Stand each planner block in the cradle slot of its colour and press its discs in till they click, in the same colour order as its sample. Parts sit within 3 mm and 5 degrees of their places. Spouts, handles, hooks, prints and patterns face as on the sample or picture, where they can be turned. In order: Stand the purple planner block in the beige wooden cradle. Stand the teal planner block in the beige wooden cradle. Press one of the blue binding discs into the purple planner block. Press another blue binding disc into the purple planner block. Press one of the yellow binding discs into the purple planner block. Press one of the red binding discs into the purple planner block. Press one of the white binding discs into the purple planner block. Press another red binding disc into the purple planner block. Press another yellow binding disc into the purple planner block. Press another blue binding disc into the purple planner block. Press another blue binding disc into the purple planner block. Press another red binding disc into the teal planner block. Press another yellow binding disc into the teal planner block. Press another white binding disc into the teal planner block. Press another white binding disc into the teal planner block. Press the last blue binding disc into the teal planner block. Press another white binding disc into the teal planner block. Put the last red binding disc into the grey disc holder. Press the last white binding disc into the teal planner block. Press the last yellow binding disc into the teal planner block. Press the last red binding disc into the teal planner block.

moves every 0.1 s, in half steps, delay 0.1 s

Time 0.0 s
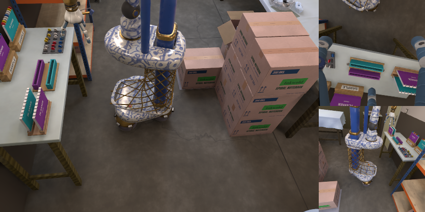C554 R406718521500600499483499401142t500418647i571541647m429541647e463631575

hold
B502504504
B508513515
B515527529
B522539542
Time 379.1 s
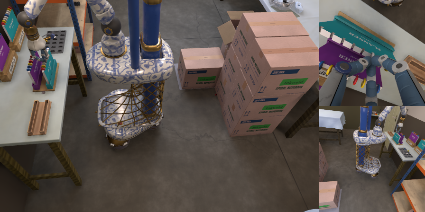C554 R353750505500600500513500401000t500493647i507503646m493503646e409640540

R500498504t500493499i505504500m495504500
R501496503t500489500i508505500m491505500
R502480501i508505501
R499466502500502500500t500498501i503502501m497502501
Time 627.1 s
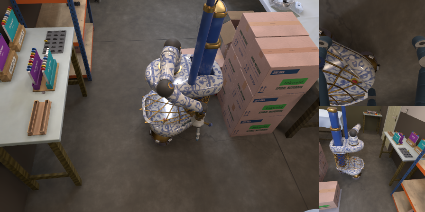C554 R586875475500600500420500440142t500418647i572541646m429541646e524760467

hold
hold
R498506508t500503500i497498500m503499500
R495514513t500508500i492496500m508496500
R493520517t500512500i490494500m511494500
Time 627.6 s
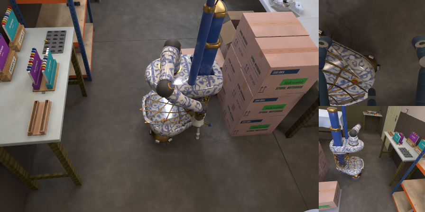C554 R586875475500600500420500440142t500419647i571541647m429540647e524760467

R491520516t500511500i490494500m510494500
R491520516t500508500i490494500m510494500
R492520514t500506500i490494500m510494500
R494520515t500505500i490494500m510494500
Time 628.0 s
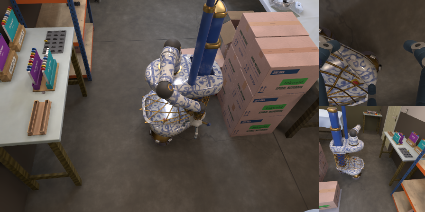C554 R584879479500600500420500440118t500432647i558533647m442533647e524763468

R493520517t500505500i490494500m510494500
R493520517t500507500i490494500m510494500
R491520516t500508500i490494500m510494500
R491520516t500509500i490494497m510494496
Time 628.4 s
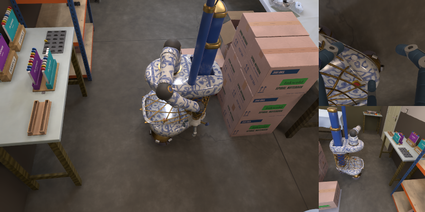C554 R583884482500600500420500440095t500439647i546526647m454526647e524767468

R491520516t500509500i490494493m510494492
R493520517t500509500i490494489m511494488e490526506
R492520514t500508500i490494489m510494490e483532509
R491520516t500511493i490495492m510495493e482534511
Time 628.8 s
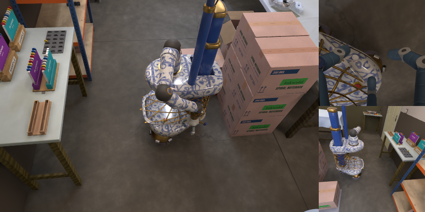C554 R581888485500600500420500440066t500451647i533519640m468518639e523771469

R493520517t500512489i491495496m508495497e485532510
R493520517498500499500t500512487i498499499m503499499
R493520517t500511492i497498500m503498500
R493518517t500509496i498499500
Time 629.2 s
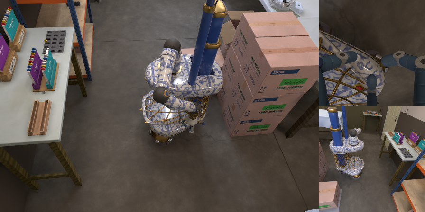C554 R579893489500600500420500440042t500465637i523513633m478513633e519778471

R493518517t500507499
R493516517t500498502i497498498m503498498
R494514515t500502499i488493493m512493493
R495514518t500498499i500500501m499500500
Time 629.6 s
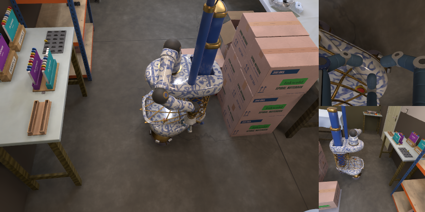C554 R578897492500600500420500440033t500474633i521512632m480512632e519781472

R496514516t500504499i503502502m497502502
R496514516
R495514518
R495514518
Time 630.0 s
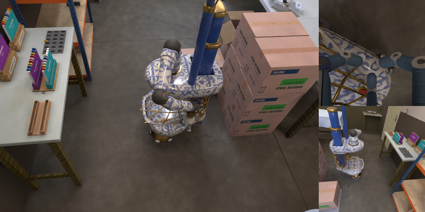C554 R577900495500600500420500440031t500475633i520511632m480511632e519785473

R493514517
R495514518
R495512518
R496512516e491520511
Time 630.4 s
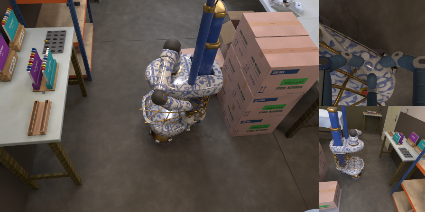C554 R576903499500600500420500440031t500476633i521512632m480512633e518788474

R495512518e488524514
R495512518e488522514
R495512518e491520511
hold
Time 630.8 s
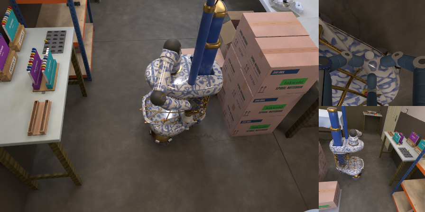C554 R575905503500600500420500440031t500476633i521512632m480512633e516792477

hold
hold
hold
R499510502500494500500
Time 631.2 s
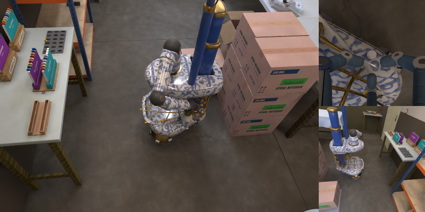C554 R574906504500600500420500440031t500476633i521512632m480512633e515794478

R498520503500486500500
R498524503500482500500
R496524502500484500500
R499522502500488500500
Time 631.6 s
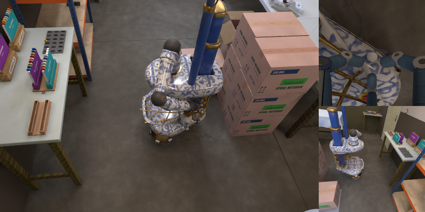C554 R574910504500600500426500432031t500476633i521512632m480512633e517795478

R499520502500492500500
R500518500
R500518500
R500518500
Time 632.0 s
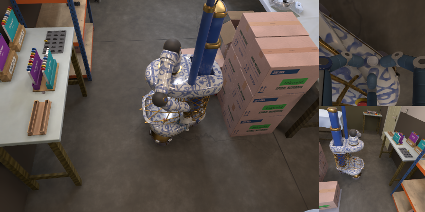C554 R574915504500600500430500429031t500476633i521512632m480512633e519797478

R499514502
R498508499
hold
hold
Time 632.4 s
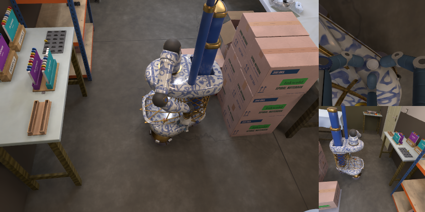C554 R573917504500600500430500429031t500476633i521512632m480512633e520799479

R502500501
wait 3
R500502500
R500506500
Re502502497
hold
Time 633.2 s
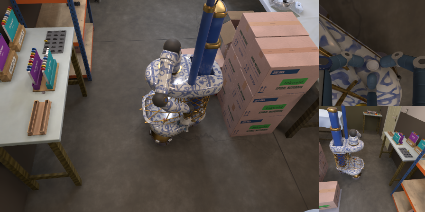C554 R574918505500600500430500429031t500476633i521512632m480512633e520799479

hold
hold
hold
Rt500504500i497498500m503498500
Rt500506500i496498500m504498500
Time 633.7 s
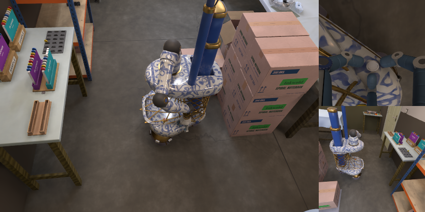C554 R574918505500600500430500429031t500476633i521512632m480512633e520800479

Ri496498500m504498500
Rt500504500i496498500m504497500
Rt500503500i496497500m504497500
Rt500504500i496497500m504497500
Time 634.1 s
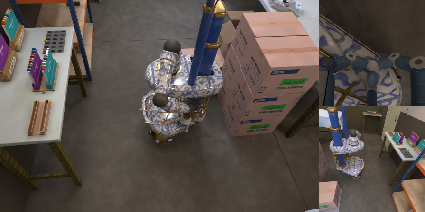C554 R574918505500600500430500429020t500483633i516510633m484509633e520800479

Rt500504500i496497500m505498500
Rt500504500i499500500m500501500
Rt500501498i497498497m503499497
Rt500502497i494497496m506497496
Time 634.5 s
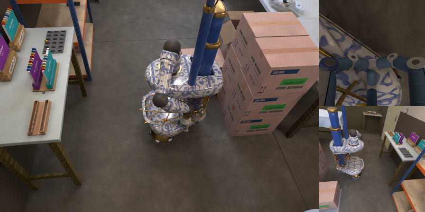C554 R574918505500600500430500429015t500486633i514508633m486508633e520799479

Rt500502498i494497497m506496497
Rt500499501i501501501m499501501
Rt500503501i498499502m501499502
Rt500503501m502499502
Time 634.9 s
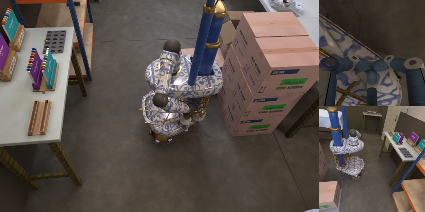C554 R574918505500600500430500429008t500487632i510506631m490506631e520800479

Rt500504500i497498501m503498501
Rt500504500i496498500m504498500
Rt500494500i505503500m494503500
Ri507504500m492504500
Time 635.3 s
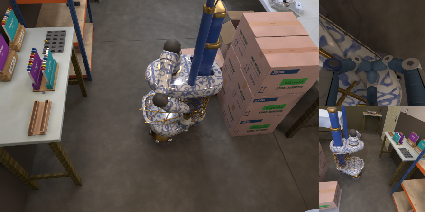C554 R574918505500600500430500429001t500492632i508505632m493504632e520799479

Rm493504500
Ri503501500m498502500
hold
Ri499500500m501500500
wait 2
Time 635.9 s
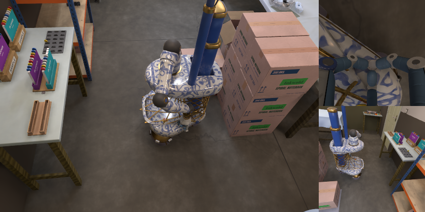C554 R574918505500600500430500429015t500485632i514508632m487508632e520800479

R501490498
R500478496
R500472496
R499472495
R501474494
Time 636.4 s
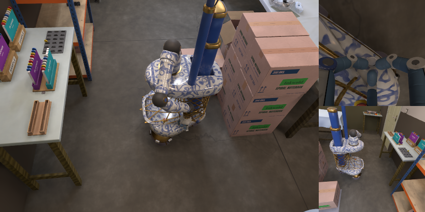C554 R574914504500600500430500429015t500484632i513508632m487508632e519797478

R501476494
R502484497
hold
hold
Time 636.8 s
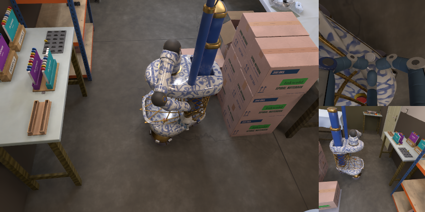C554 R574910503500600500430500429015t500484632i513508632m487508632e518794477

hold
R492490486
R486480471
R481470457e486454485
